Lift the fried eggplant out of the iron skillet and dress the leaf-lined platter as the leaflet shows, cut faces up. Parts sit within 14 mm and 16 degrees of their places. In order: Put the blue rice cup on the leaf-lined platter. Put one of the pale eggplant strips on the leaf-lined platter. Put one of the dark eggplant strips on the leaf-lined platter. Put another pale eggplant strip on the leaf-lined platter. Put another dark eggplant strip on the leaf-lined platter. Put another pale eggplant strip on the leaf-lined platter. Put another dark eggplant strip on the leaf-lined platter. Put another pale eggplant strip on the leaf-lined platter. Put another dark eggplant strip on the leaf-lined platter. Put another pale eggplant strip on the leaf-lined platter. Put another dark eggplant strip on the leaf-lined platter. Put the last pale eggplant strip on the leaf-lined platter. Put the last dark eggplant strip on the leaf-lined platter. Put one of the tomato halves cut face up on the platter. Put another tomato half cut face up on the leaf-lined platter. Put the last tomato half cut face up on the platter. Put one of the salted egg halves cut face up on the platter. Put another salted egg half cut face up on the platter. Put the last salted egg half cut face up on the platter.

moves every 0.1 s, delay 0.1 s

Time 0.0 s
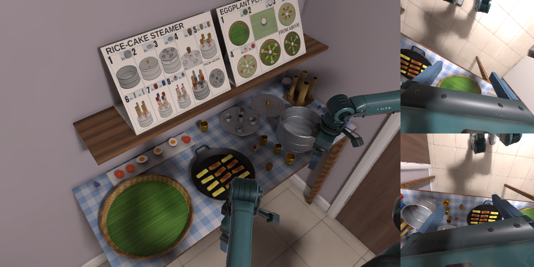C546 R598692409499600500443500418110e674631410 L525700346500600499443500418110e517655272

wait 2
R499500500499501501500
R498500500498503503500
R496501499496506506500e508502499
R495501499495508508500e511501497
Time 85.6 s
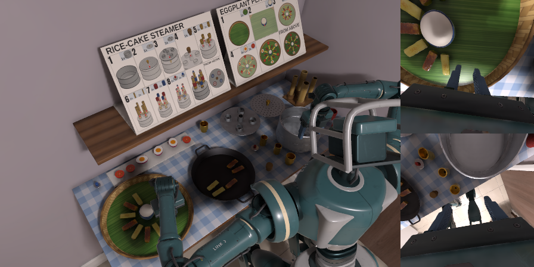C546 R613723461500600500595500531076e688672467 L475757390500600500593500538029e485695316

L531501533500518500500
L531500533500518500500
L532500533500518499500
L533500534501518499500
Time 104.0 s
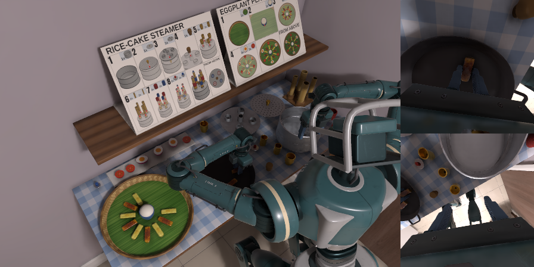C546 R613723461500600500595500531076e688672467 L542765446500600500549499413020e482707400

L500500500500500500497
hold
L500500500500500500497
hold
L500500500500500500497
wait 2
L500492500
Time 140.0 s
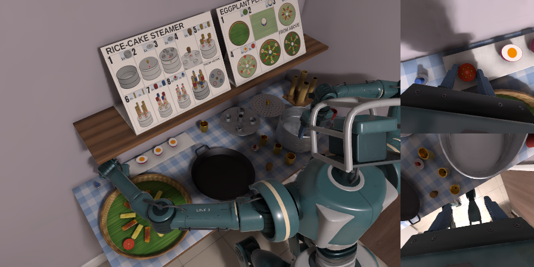C546 R613723461500600500595500531076e688672467 L415763442494587550599500512043e471706362

hold
L500500500500500500497
hold
L500500499500500500497
hold
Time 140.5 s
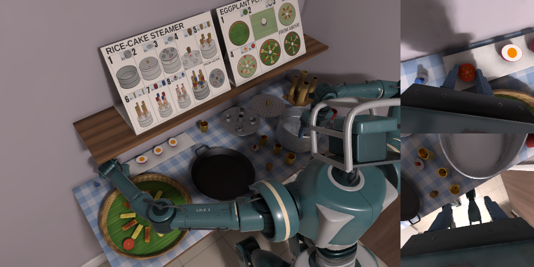C546 R613723461500600500595500531076e688672467 L415763442494587550599500512038e471706362

L500500500500500500497
hold
L500500500500500500497
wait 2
L500492500500500500497
L502484499
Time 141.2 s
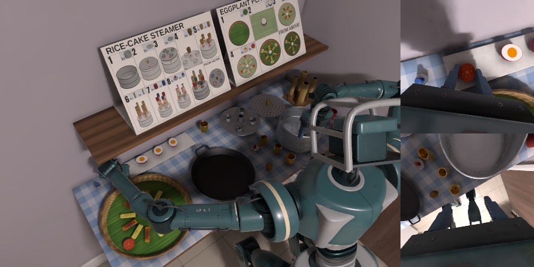C546 R613723461500600500595500531076e688672467 L415762441494587549599500512036e471705362

L510481494500503500500
L520485489500507500500
L530490482500512500500
L538496479500516500500
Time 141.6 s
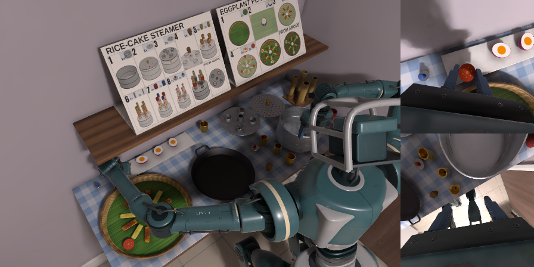C546 R613723461500600500595500531076e688672467 L421755438497587550600500505036e472702352

L541498477500518499500
L542500476500519499500
L541500476500519499500
L542500476500519499500
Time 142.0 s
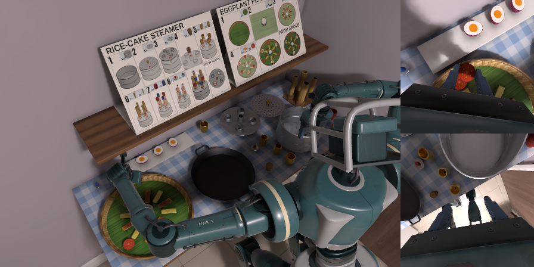C546 R613723461500600500595500531076e688672467 L438755428510587549598501479036e475697337

L541500476500518499500
L541501475500519499500
L541500475500519499500
L541500475500519499500e511494478
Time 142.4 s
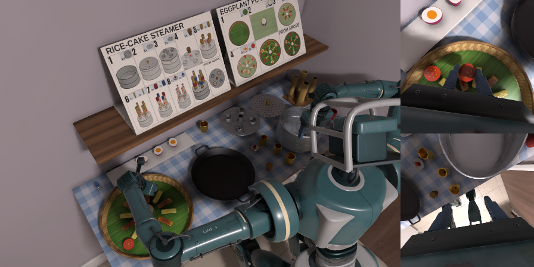C546 R613723461500600500595500531076e688672467 L458755416525587543587500450036e479692327

L541500475500519500500
L541500475500519500500
L541502475500518499500
L538504477500517499500
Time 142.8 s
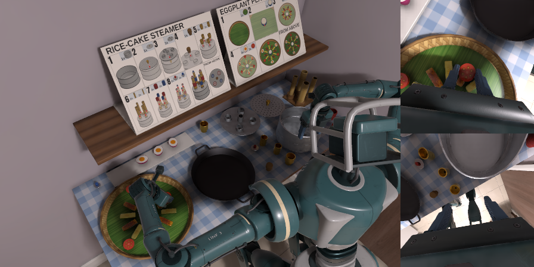C546 R613723461500600500595500531076e688672467 L475755404535587535570501429036e484689318

L529508482500512499500
L519511487499507499500
L509507494
L503502498500501500500
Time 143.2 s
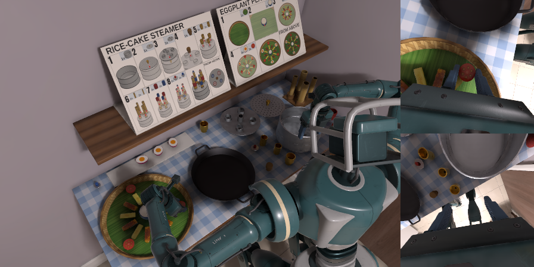C546 R613723461500600500595500531076e688672467 L484758399540587530561499421036e487688315

L500500500
hold
hold
hold
L500505501
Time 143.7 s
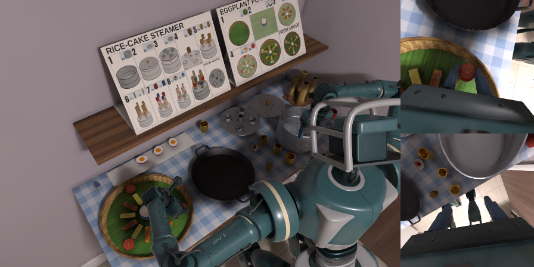C546 R613723461500600500595500531076e688672467 L484758399540587530560500420036e487688315

L500511501
L500513500
L500512500
L500508500
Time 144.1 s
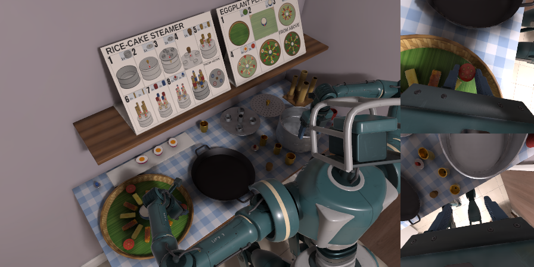C546 R613723461500600500595500531076e688672467 L484762399540586530561500420036e486688316

L500503500500500500509
hold
hold
L500500500
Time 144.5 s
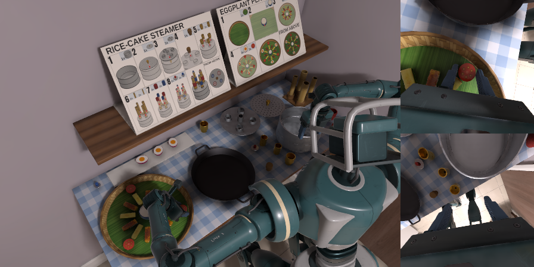C546 R613723461500600500595500531076e688672467 L484764399540586530561500420045e486688316

hold
hold
L500492500
L499484501
L495482507500498500500
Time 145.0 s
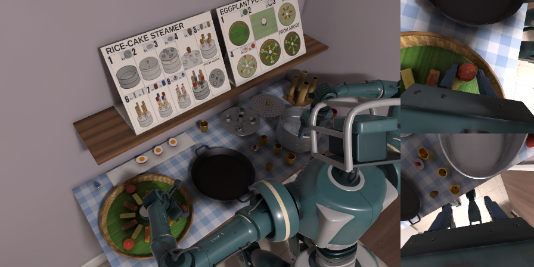C546 R613723461500600500595500531076e688672467 L484762399540586530561500420045e486688316

L489485515500496500521
L481490525500491500500
L475494533500485500500
L473498536500483500500
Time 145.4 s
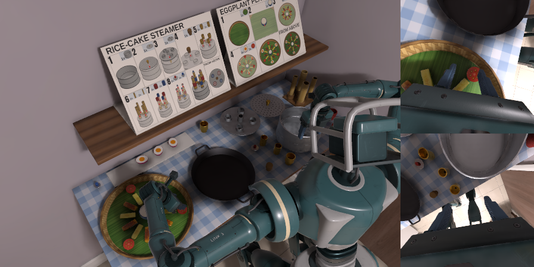C546 R613723461500600500595500531076e688672467 L478756407537587534568500427060e482690321

L472500536500483500500
L472500536500483500500
L471499537501482501500
L471500536500482501500
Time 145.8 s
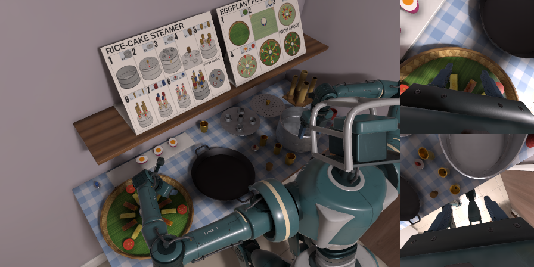C546 R613723461500600500595500531076e688672467 L465756425526587543587499450066e477695332

L472500536500482501500
L471500537501483501500
L471500536501483500500
L471500535500483500500
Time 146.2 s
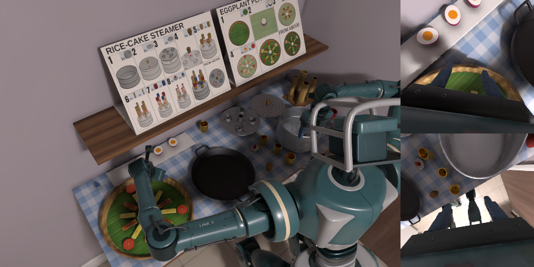C546 R613723461500600500595500531076e688672467 L452756441514586548596499474066e473700345

L471500535500482501500e494508535
L472500535500482501500
L473500533500484501500
L478503526500488501500
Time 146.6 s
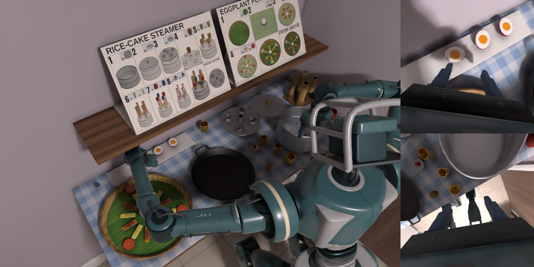C546 R613723461500600500595500531076e688672467 L442756454503587550600499496066e471704360

L484504519500491501500
L491503510500495501500
hold
hold
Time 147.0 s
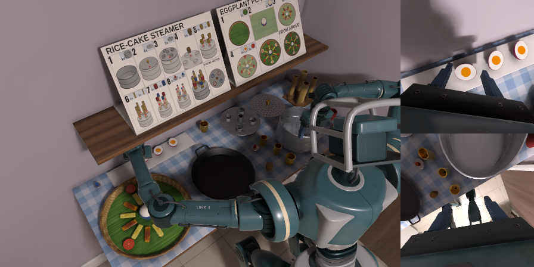C546 R613723461500600500595500531076e688672467 L436757461497587550600500507066e472705367

hold
hold
L500505499
L500510499500499500500
L500512500
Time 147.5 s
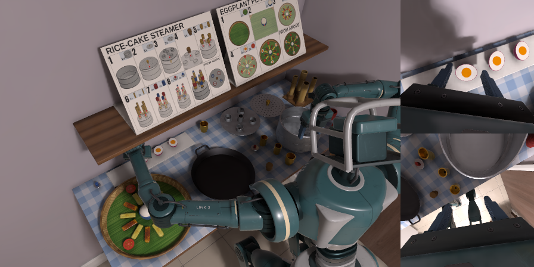C546 R613723461500600500595500531076e688672467 L436759461496587550600500507066e472706366

L501511500500500500497
L500507500
L500503500500500500497
hold
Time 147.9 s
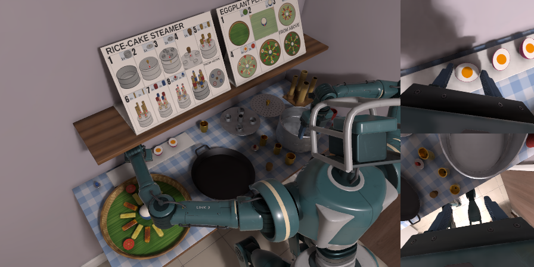C546 R613723461500600500595500531076e688672467 L436762461496587550600500508060e472707367

L500500500500500500497
hold
L500500500500500500497
hold
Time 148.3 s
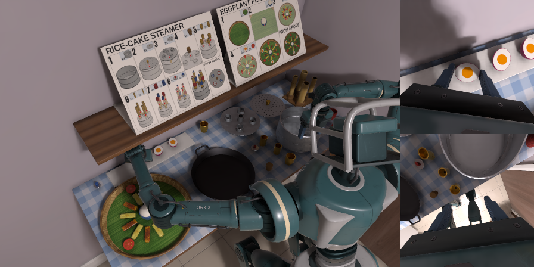C546 R613723461500600500595500531076e688672467 L436763461496587550600500508054e472707367

L500500500500500500497
hold
hold
L500500500500500500497
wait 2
L500490500
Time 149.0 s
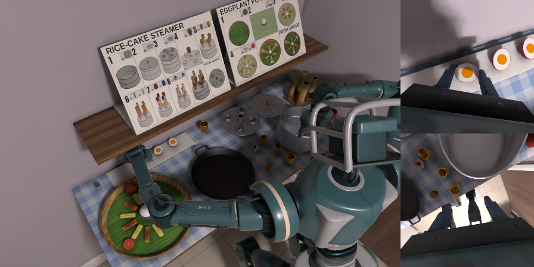C546 R613723461500600500595500531076e688672467 L436762461496587549600500508053e472707367

L501480498
L505476491501499500500
L510480482500498500500
L516487470500497500500
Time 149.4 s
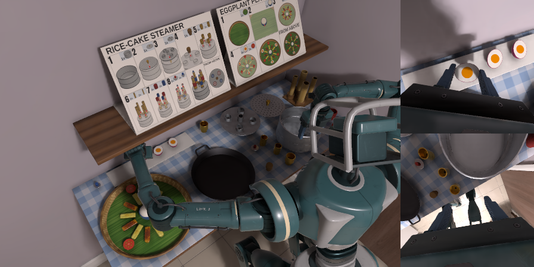C546 R613723461500600500595500531076e688672467 L439753455495587550599500510053e471704361

L523495460500496499500
L525500454500494499500
L526500452500494500500
L527501451500494500500
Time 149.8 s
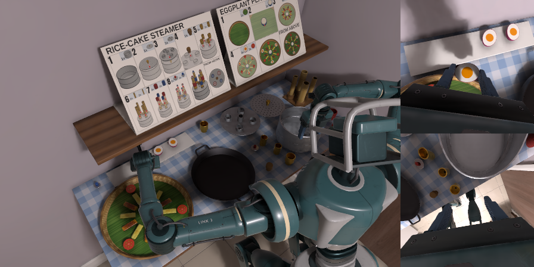C546 R613723461500600500595500531076e688672467 L448752438491586549598501518053e474698339

L527501452500494499500
L526500452500495499500e523486453
L526500450500495499500e528485454
L522500450500494499500e531485458
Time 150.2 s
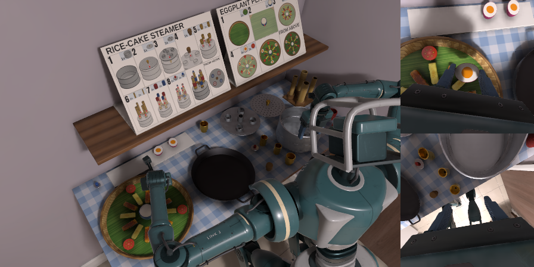C546 R613723461500600500595500531076e688672467 L461752414486586549596500527053e484691318

L519501449499494499500
L516500448500494499500
L513501446500494500500
L509500445500494500500e549487466
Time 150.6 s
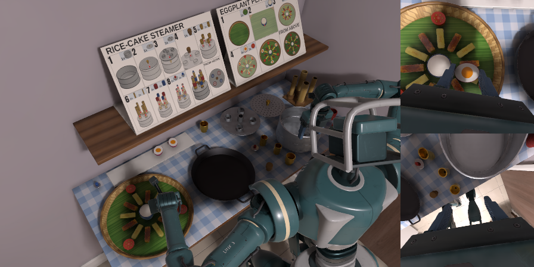C546 R613723461500600500595500531076e688672467 L467752391482586547593500536053e502683301

L505501446499495499500e548492471
L504503449499495499500e546497476
L504506456500495500500e540497483
L503512471500497500500e524500490
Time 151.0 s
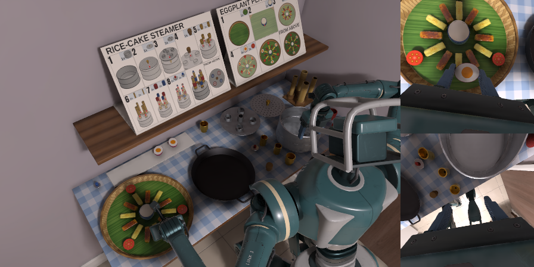C546 R613723461500600500595500531076e688672467 L469754373479586546591500542053e522681290

L501517484
L499512493
L500504498
L500500500
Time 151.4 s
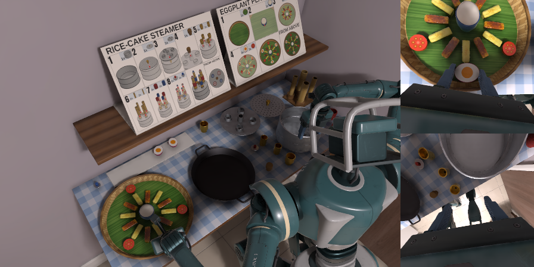C546 R613723461500600500595500531076e688672467 L469758368479587545590500543053e524682289

hold
L500501500
L500505500
L500511500
L500513500
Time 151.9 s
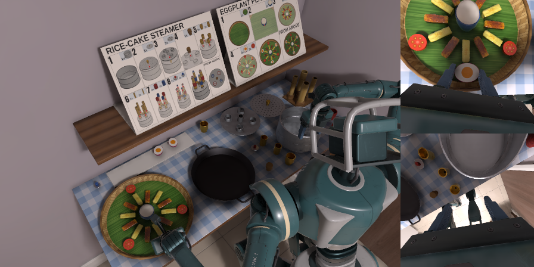C546 R613723461500600500595500531076e688672467 L469760368479587545590500543053e522682289

L500511499
L500507499
L500504500500500500508
hold
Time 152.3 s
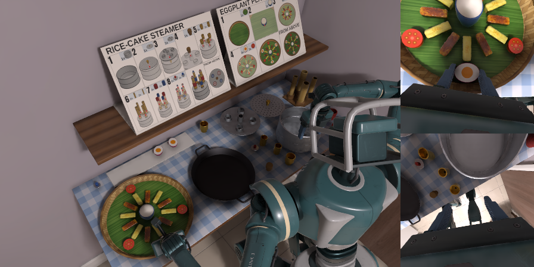C546 R613723461500600500595500531076e688672467 L469763368478586546590500543053e521683290

hold
hold
hold
hold
L500490500
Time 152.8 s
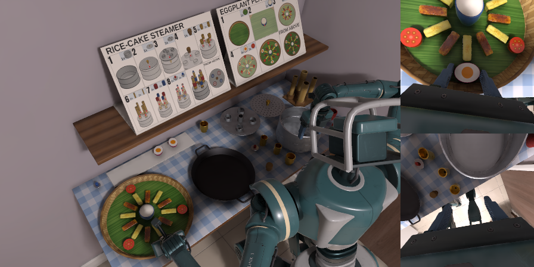C546 R613723461500600500595500531076e688672467 L469764368479587545590500543061e521683290

L501482502500499500506
L501481512500498500500e499495501
L501485524500496500500e487498505
L502491539501492500500e471501512
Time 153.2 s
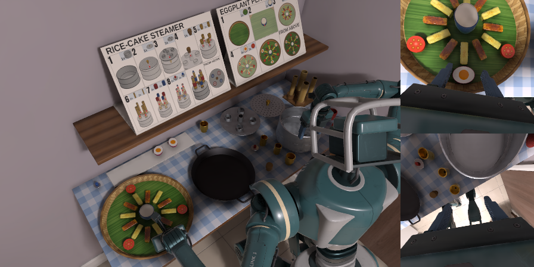C546 R613723461500600500595500531076e688672467 L469757373477587544589500546067e520681291

L503496550501488501500e457510519
L502499556502487501500
L499499557502486501500
L495499556502486501500
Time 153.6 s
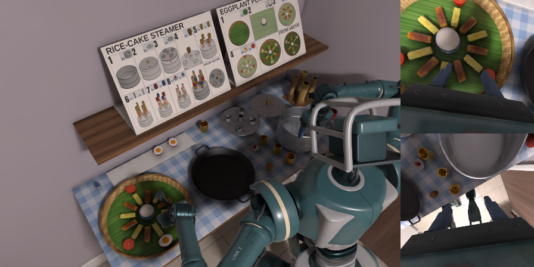C546 R613723461500600500595500531076e688672467 L469756399467585540577500563067e499688302

L492499556502486501500
L490500555502486501500
L488500555501486502500
L487500554501486502500
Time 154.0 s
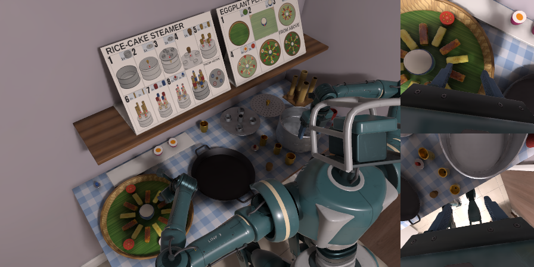C546 R613723461500600500595500531076e688672467 L465756423457584534563500578067e479696327

L487500553501486502500
L486500554501486502500
L486500554501487502500
L486500553502487502500e496505562
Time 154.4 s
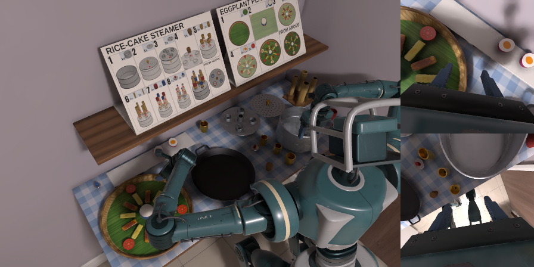C546 R613723461500600500595500531076e688672467 L459755443450582527547500588067e471702356

L486500552501487502500e502504562
L485499552501487502500e507504560
L487502548501488502500
L490503537501491502500
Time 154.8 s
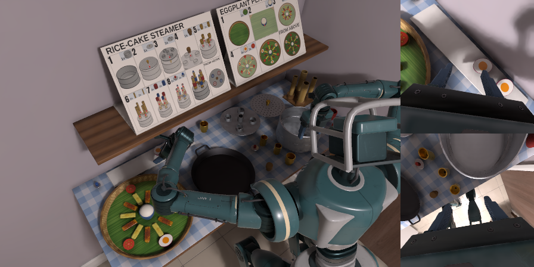C546 R613723461500600500595500531076e688672467 L454756465443580517529500596067e474703382

L493504526500494501500
L495503513
hold
hold
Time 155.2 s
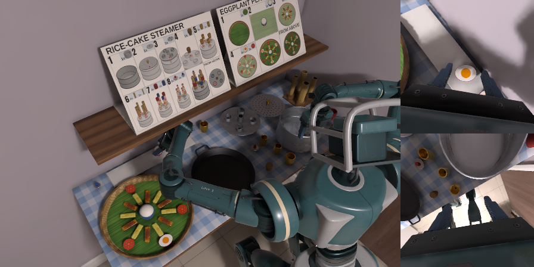C546 R613723461500600500595500531076e688672467 L452757472442580514523501597067e477704391

hold
hold
hold
L500505500501499500500
L500510501501498500500
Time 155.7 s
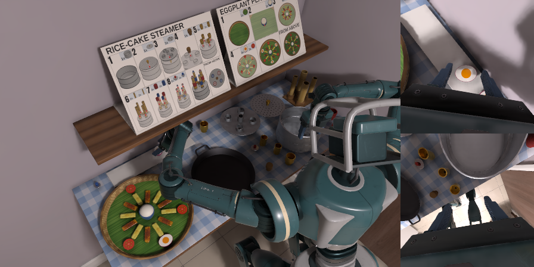C546 R613723461500600500595500531076e688672467 L452758472442580514523500597067e477705390

L500513501
L500512500499500500497
L499508499
L499503500500500500500
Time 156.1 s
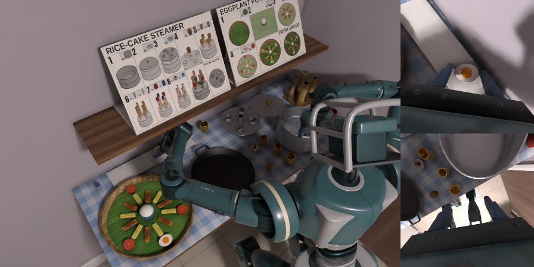C546 R613723461500600500595500531076e688672467 L452762473442580513522500597064e478707391

L500501500500500500497
hold
L500500500500500500497
L500500500
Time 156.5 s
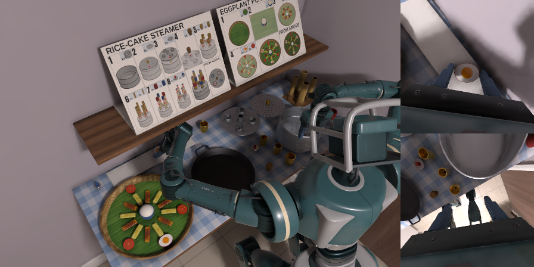C546 R613723461500600500595500531076e688672467 L452762473442580513522500598058e478707391

L500500500500500500497
hold
L500500500500500500497
hold
L500500500500500500497
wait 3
L500492500
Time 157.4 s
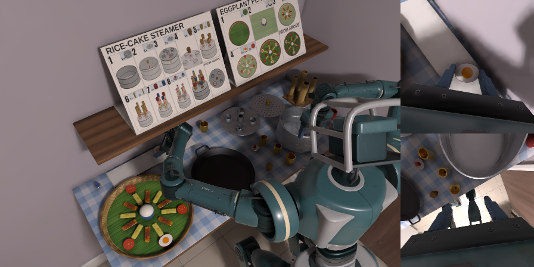C546 R613723461500600500595500531076e688672467 L452762473442580513522500598053e478707391

L499484498
L495481490501499500500
L490485479
L485491467500498500500
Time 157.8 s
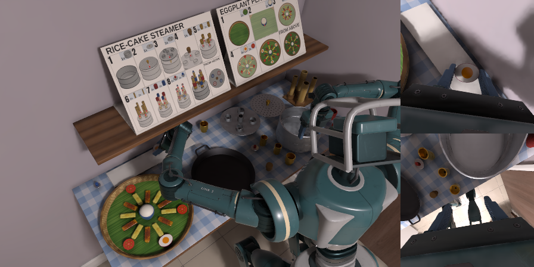C546 R613723461500600500595500531076e688672467 L450756470441580513522500598053e476704386

L481496457
L478499452499497500500
L477500451500497500500
L478500451500497500500
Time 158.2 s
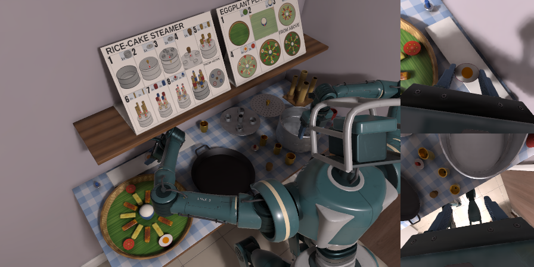C546 R613723461500600500595500531076e688672467 L442754451441580511518500598053e471703368

L478500451
L478500452500498499500
L478501451500497499500
L478500451500497500500
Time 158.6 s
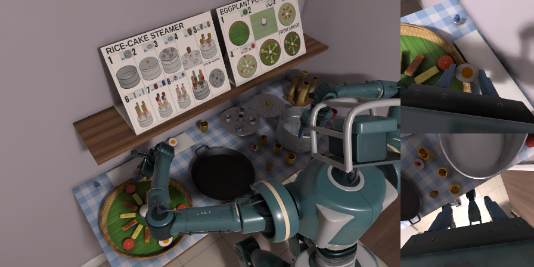C546 R613723461500600500595500531076e688672467 L432755430441580509515499599053e472700349

L478500451499497500500
L478500452499497500500
L478500451500497500500
L479501453500497500500
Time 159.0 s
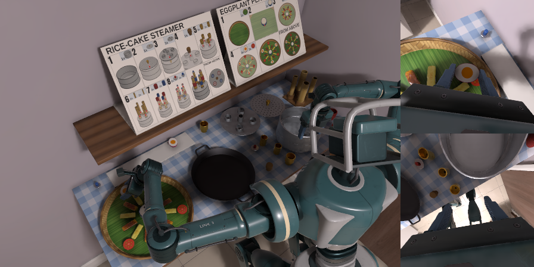C546 R613723461500600500595500531076e688672467 L422755409440580506511500599053e476697333

L480504456
L485509467500498500500e509498481
L491511479
L496508491
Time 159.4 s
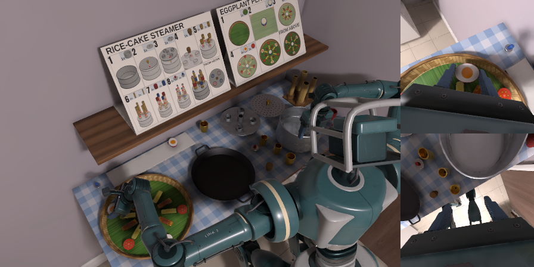C546 R613723461500600500595500531076e688673467 L415758393440580505508500600053e480695324

hold
hold
hold
L499504500
L499509499
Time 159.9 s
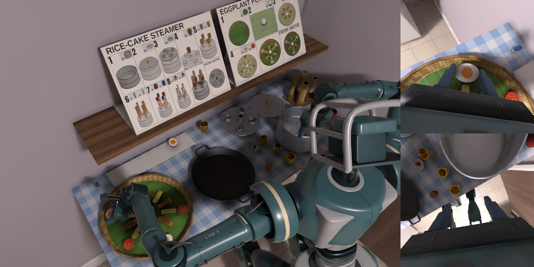C546 R613723461500600500595500531076e688672467 L414759391440580505507500600053e480695324

L499511499
L500511500
L500507501
L500503501500500500508
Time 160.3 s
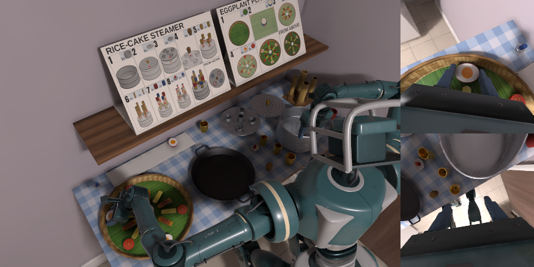C546 R613723461500600500595500531076e688672467 L414763391440580504507500600053e480695325

hold
L500502500
hold
hold
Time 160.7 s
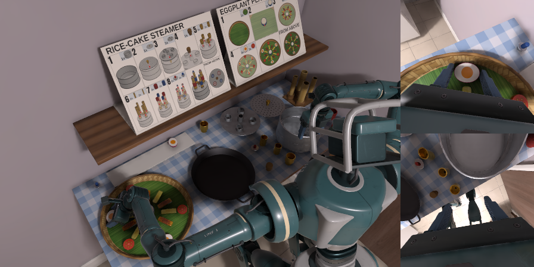C546 R613723461500600500595500531076e688672467 L414764391440580504507500600061e479696326

hold
L500491500
L501482502
L506480511500501500500
L512484522500501501504
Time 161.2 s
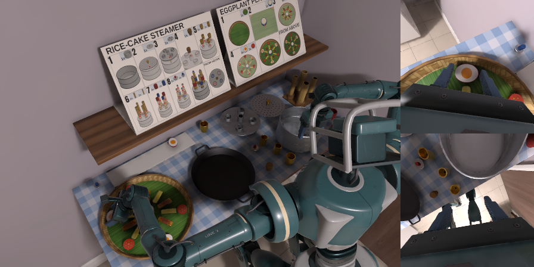C546 R613723461500600500595500531076e688672467 L414759392440580505507500600061e480695325

L519491534500502501500
L524496544500502501500
L527498549500502502500
L527500549500503502500
